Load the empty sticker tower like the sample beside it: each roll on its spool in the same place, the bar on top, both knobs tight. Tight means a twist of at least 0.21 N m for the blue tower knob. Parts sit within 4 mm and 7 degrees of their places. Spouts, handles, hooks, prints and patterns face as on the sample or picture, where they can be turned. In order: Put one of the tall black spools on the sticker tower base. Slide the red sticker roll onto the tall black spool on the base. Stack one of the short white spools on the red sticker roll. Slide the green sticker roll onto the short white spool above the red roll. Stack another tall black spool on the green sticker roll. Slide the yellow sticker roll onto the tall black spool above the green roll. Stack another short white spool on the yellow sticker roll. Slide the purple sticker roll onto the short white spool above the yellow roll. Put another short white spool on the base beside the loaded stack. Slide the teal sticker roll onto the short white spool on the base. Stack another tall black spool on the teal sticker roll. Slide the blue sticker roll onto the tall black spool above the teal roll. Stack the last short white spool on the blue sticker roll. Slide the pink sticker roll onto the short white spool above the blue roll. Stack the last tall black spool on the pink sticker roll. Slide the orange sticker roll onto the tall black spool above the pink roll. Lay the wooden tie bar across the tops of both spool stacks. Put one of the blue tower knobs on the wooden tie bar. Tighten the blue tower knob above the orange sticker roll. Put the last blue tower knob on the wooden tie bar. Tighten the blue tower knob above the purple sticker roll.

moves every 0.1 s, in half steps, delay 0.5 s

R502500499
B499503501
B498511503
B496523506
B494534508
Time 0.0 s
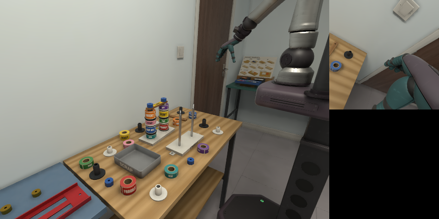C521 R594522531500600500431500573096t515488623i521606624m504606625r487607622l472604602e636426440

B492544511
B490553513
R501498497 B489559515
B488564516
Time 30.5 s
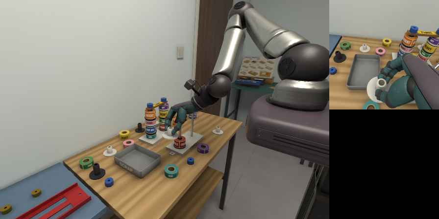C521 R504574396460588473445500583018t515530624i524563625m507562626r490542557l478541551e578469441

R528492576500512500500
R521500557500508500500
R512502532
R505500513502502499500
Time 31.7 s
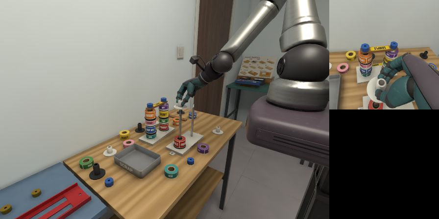C521 R516559432457589483463500593018t515530624i524563625m507562626r490542556l478542551e606447422

R502550499e498562562
R502560499e495574568
R500576500e492596576
R502592499e490614580
R501602497e487624574
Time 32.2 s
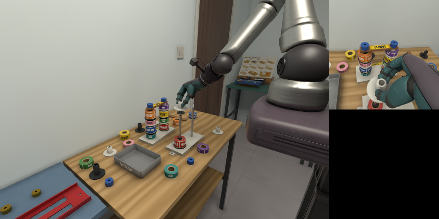C521 R516562432458589484463499593018t515530624i524563625m507562626r490542556l478542551e606450425

R501602497e488624563
R501594497e489612548
R503580496e492594536
R503558496t502510497i499495498m499493497e491568522
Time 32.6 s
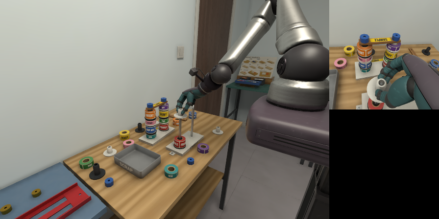C521 R516572432458589484463499593018t515530624i524563625m507562626r490542556l478542551e606462436

R503538496t502508498i499496499m499495498e493544513
R501520497t500503500i500499500m500498500e497524506
R501510497t499499500i500501500m501501500
Rt499497500i500503500m501503500
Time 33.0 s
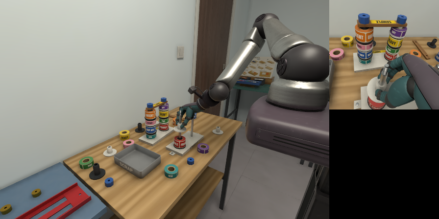C521 R516590432458589484463499593018t515530624i524563625m507562626r490542556l478542551e604483448

Rt500495500i500505500m500505500
Rt500490500i500510500m500512500r500500503l500499504
Rt500494500i500507500r500499504l500499503
Rm500505500r500500505l501498505
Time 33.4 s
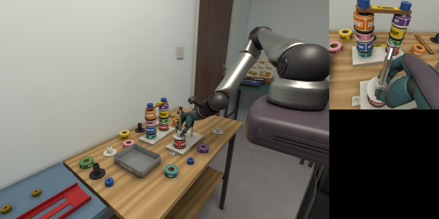C521 R516598432458589484463499593018t516529624i524563625m506562626r490542556l478542551e603493451

Rr500499504l500500503
R502496499r500500503l500501503
R507480501l500500502
R513458504500498500500t500495500i500505500m500505500r500500502
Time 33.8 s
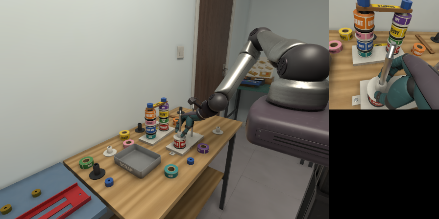C521 R516599432458589484463499593030t516524625i524569626m507569626r490542557l478541551e603494451

R522430507500496500500t500485500i500515500m500515500
R522408509500494500500r500500502l501500501
R520390508501494502500r500499501e541370431
R507382505499494503500r500499501l500500501e531364416
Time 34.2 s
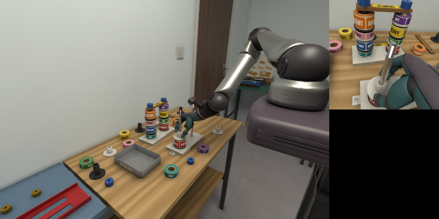C521 R516599432458589484463499593038t515520625i524573625m507574626r490541562l478540556e603494451

R480386497499494503500r500499501l500499501e499372415
R449400488498492501500e460390424
R414434477498492501500
R390466471498492501500
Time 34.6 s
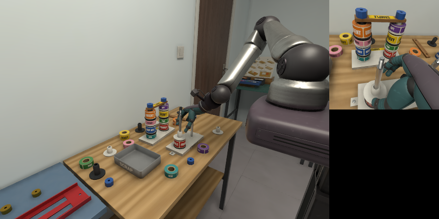C521 R519589433458589483461499592062t515509625i524586626m507586626r490541564l478540558e607481447

R380498468
R378516469501494502500
R380526468501494502500e385546530
R381528467501494502500e389552526
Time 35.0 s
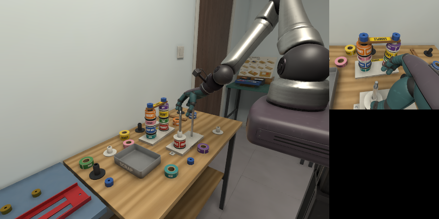C521 R517569433458589481458499591068t515505624i524588626m507588626r490540566l478539559e608458432

R381528467498494501500e391552516
R382530464498494501500
R381530467499494503500
R380530465501494502500
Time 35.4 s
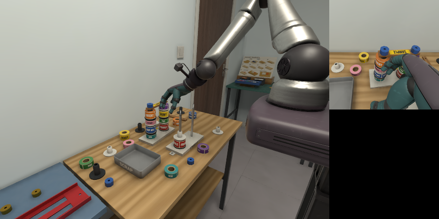C521 R497566428458588479454500589068t515505624i524588626m507589626r490540566l479539559e588455432

R381530467501494502500
R383530466501492502500e404554480
R386534467499492503500e409560477
R386538467e412564474
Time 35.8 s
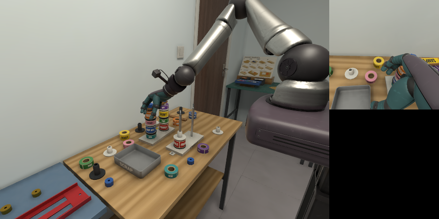C521 R475572422459588476450500587068t515505624i524588626m507589626r490540566l479539559e569464436

R389546465498494501500e411570467
R395556467500494500500
R404570467501494502500
R414580468499494503500
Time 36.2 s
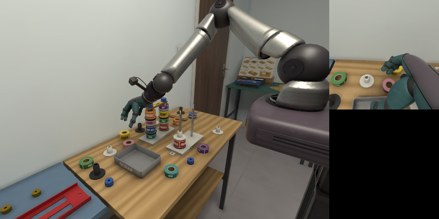C521 R454577416459588475447500585068t515505624i524588626m507589626r490540566l479539559e551473433

R433586474499494503500
R450582478
R472570485501496502500
R483552489
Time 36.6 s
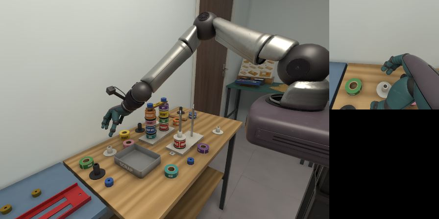C521 R434585410460587472443500582068t515505625i524588626m507589626r490540566l479539559e535484427

R494530497
hold
R503500501
hold
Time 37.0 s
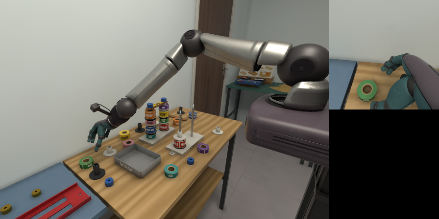C521 R420600405461587470440500580068t515505625i524588626m507589626r490540566l479539559e524500421

hold
hold
hold
hold
